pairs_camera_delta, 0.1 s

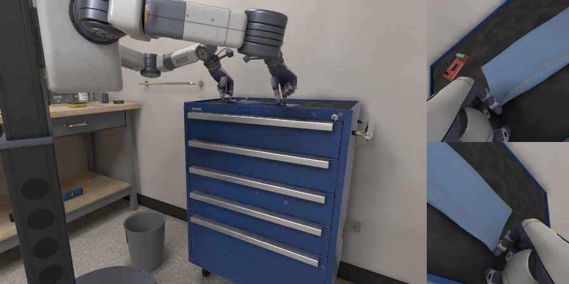R 259 -155 947, 8 99 7, 69 -10 72, 12, tips 15 28 125, 15 66 126, 6 44 74, -10 40 66, -22 39 59. L 57 -190 1103, 3 99 13, -64 12 -76, 11, tips 15 -29 124, 15 -65 125, 6 -44 74, -10 -40 66, -22 -39 59. Base. Camera 1057, 0 -97 -23

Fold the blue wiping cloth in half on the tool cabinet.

R: position x=-1 y=+10 z=+0 rotation rx=-1.6 ry=-0.2 rz=+1.0 grip=-1 thumb thumb_x=+0 thumb_y=-1 thumb_z=+0 index index_x=+0 index_y=+0 index_z=+0 middle middle_x=+0 middle_y=+0 middle_z=+0 ring ring_x=+0 ring_y=+0 ring_z=+0 little little_x=+0 little_y=+0 little_z=+0 | L: position x=-1 y=+8 z=+1 rotation rx=-1.4 ry=-0.3 rz=+1.2 grip=-1 index index_x=+0 index_y=+0 index_z=+0 middle middle_x=+0 middle_y=+1 middle_z=+0 ring ring_x=+0 ring_y=+0 ring_z=+0 little little_x=+0 little_y=+0 little_z=-1
